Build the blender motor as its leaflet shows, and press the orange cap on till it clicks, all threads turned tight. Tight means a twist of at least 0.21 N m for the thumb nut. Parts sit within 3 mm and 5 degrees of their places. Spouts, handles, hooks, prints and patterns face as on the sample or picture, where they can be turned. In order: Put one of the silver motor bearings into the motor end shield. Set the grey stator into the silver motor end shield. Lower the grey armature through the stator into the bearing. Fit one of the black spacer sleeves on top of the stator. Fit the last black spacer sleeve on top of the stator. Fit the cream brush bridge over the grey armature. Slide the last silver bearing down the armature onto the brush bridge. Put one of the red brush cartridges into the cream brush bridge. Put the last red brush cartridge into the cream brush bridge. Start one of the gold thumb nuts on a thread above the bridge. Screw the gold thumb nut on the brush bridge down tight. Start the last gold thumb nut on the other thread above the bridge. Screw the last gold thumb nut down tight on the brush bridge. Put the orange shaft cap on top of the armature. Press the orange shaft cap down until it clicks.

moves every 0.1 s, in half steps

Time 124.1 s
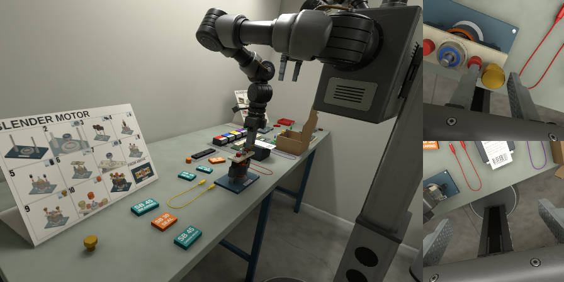C519 R589514515500600500572500569110e638412541 L552581475500600500539500592038e503479458

L500498500500376500500
Re502500499 L501500497500376500500e499502496
L502500499500374500500
L500500500500374500500
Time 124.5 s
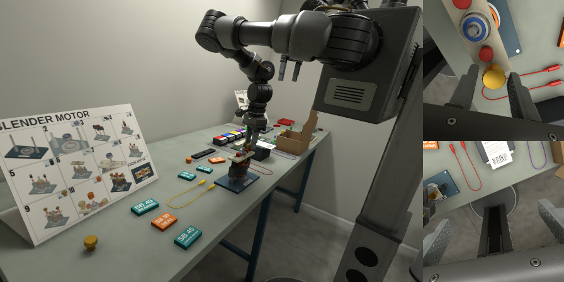C519 R589514515500600500572500569110e638412541 L552581475500600500468500595038e503480457

L500500500500374500500
Re502500499 L500500500500376500500e497502497
L500500500500376500500
L500500500500374500500
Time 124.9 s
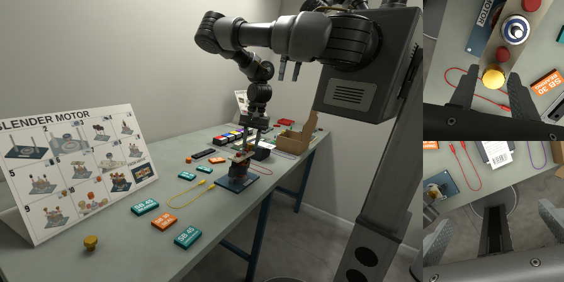C519 R589514515500600500572500569110e638412541 L552581475500600500405500530038e502481457

L500500500500374500500
L500498500500374500500e500500500
L500500500500374500500
L500500500500376500500
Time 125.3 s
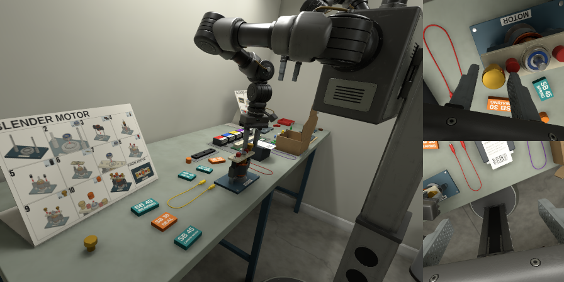C519 R589514515500600500572500569110e638412541 L552581475500600500414500449038e502482456

L500500500500376500500
L500500500500376500500e500502500
L501500497500374500500
L500500500500374500500
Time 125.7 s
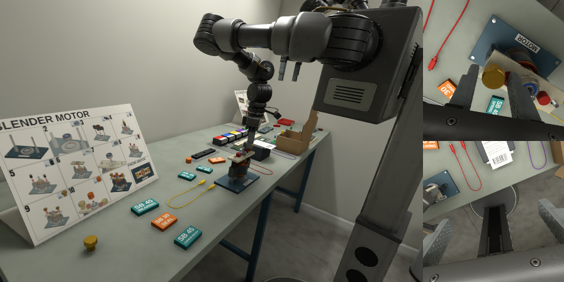C519 R589514515500600500572500569110e638412541 L552581475500600500480501402038e502483455

L502500499500374500500
L500500500498374501500
L500500500500374500500e501500502
L500500500500380500500
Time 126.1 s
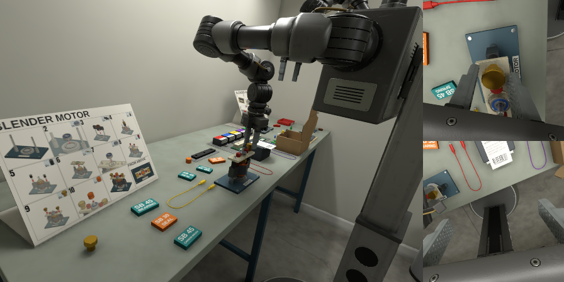C519 R589514515500600500572500569110e638412541 L552581475500600500560500420038e501485455

L500498500500400500500
L502498499499424498500
L500500500500456500500
hold
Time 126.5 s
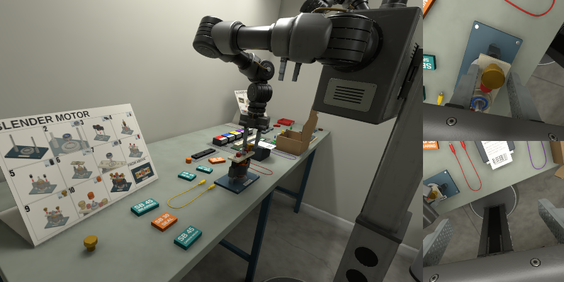C519 R589514515500600500572500569110e638412541 L552581475500600500589500454038e501485455

hold
hold
L500500500500500500462
hold
hold
